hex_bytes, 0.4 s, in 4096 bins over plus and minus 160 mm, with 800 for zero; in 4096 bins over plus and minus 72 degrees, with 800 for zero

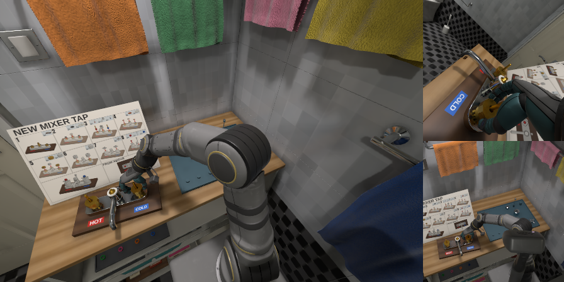R -274 551 323, 1 100 0, -98 1 -19, 40, tips 13 12 104, 20 66 105, 5 66 105. Base. Camera 624, 0 69 72, 100 0 0

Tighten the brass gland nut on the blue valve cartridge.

7F17F97FE7F880948A7EF800800800800800800800800800800800800
